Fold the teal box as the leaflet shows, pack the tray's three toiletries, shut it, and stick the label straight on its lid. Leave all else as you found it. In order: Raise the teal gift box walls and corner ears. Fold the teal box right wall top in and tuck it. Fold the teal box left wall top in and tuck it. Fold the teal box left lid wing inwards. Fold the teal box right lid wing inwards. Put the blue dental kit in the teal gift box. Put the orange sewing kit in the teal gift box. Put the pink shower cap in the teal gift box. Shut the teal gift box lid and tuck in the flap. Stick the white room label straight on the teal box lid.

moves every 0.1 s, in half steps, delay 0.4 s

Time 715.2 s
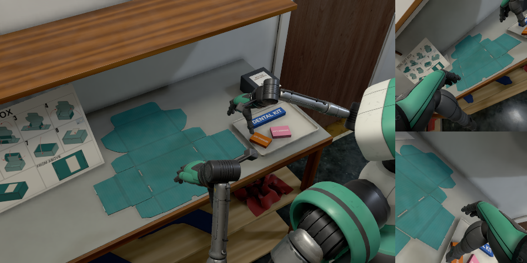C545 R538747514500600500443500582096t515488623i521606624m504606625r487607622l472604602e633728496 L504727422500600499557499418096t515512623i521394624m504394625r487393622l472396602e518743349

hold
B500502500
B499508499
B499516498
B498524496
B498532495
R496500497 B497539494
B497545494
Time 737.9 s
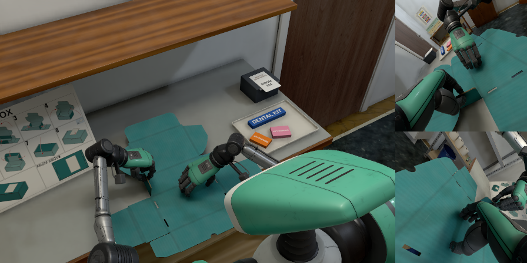C545 R500773462485596523412498452062t515508624i521585625m504586625r488586622l473588610e599750431 L460761460503599511411508455000t514459622i517448622m507455563r490457556l478458551e450729367

L532528477511470497500
L531532486500460488500t508471484i506529482
L530534492493452480500
L527534497493446473500t510473485i507530481
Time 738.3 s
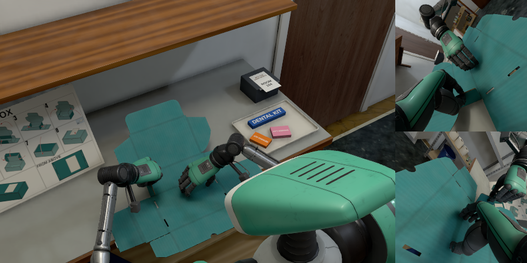C545 R501773462485596523412498452062t515508624i521585625m504586625r488586622l473588610e599750431 L464760454486591540413508451000t514459622i517448622m507455563r490457556l478458551e445739347

L522534501492444470500
L520532498493444468500
L519532495496446467500t510475487i507531480
L515532495498462476500
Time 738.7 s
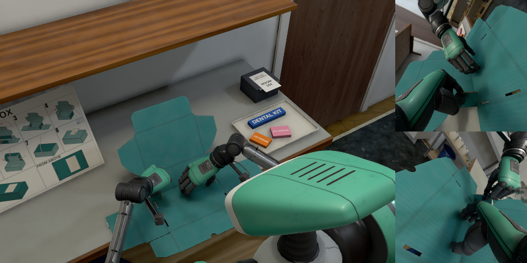C545 R501773462485596523412498452062t515508624i521585625m504586625r488586622l473588610e599750431 L471762450480590539430515430000t512457621i517447623m507455563r490457556l478458551e447745338

Rt502502501 L508532498500482488500
L502532501
L499536502
Ri504506500 L499538502
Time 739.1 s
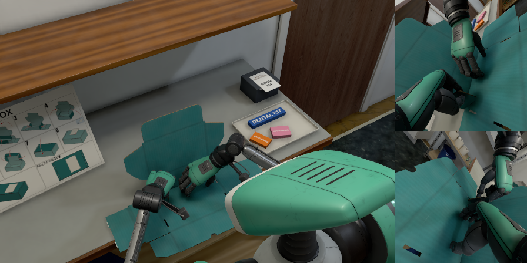C545 R501773462485596523412498452062t515508624i521585625m504586625r488586622l473588610e599750431 L475766449486594530467524409000t512456620i517446623m507455563r490457556l478458551e455753336

Rt502501500 Lt507474486i506529482
hold
hold
R507498488i503502501m500499500r500499500l500501500 L495536501
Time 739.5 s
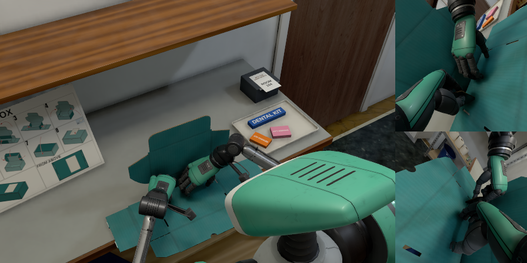C545 R501773462485596524412498452062t515508625i521585625m504586625r488586622l473588610e599750431 L476768448488594531475528407000t512456620i517446623m507455563r490457556l478458551e458755334

R514462471498498496500t501505500i501495501m500495500r500495500l500497500 L494538499
R521444448492506509500i499494500l500497500 L494538499
R531454428484514523500t499504500i498491500m500495500r500495500l500493499
R534480418477518535500t499504500i499496500m500496500r500496500
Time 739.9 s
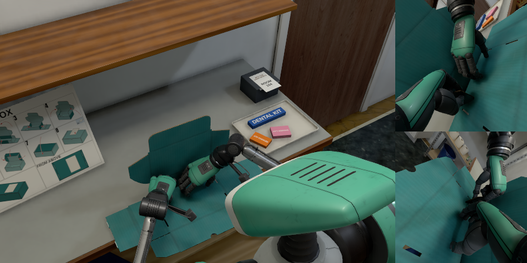C545 R501773461486596524412499452062t515509624i521586625m504586625r488586622l473588610e598750431 L477768448488594532475528407000t511455619i517445624m507455563r490457556l478458551e458755334

R531494419475522543500t500506500i500497500m500498500l499498498 L496538500
R529502419471524546500t501522496i500490498m500494499e587540382
R528504421471524546500t500501500i500498500m500499500e583530366
R528504421473526547500t499495500i500502500e577516355
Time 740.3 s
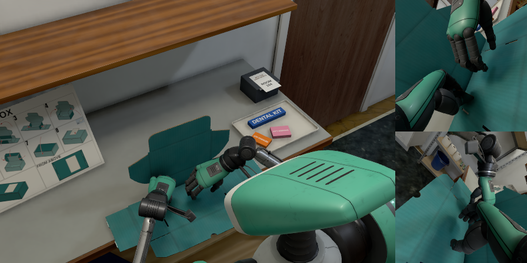C545 R506764449477596518410486458052t515513625i521580626m504580625r488580622l473581611e606752427 L476768448488594532475528407000t511454619i517445624m507455563r490457556l478458551e458755333

R526506420473526547500e573498351
R524520426472524544500i500502500e563482356
R519536439475520539500t500498500e546472374
R507556476484514523500e516486426
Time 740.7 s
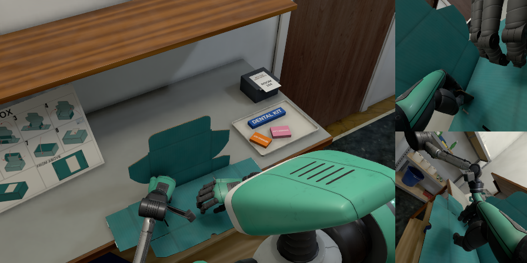C545 R511763431449586507415451478036t515524624i521574625m504576625r488578622l472580609e624760405 L476768448488594532475528407000t511454619i517445624m507455563r490457556l478458551e458755333

R492564514
R479542543 L495538501492500498500
R474506552
R480468542
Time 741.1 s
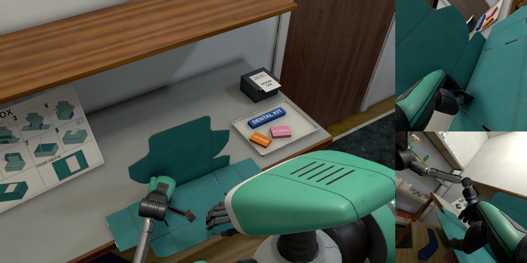C545 R516767416427568503432427501046t515516624i521578625m504578625r488578622l472580609e637757376 L476768448488594532475528407000t511454619i517444624m507455563r490457556l478458551e458755333

R487444527
R485434526t497505500
R479436536t496507500
R475446548t495509500
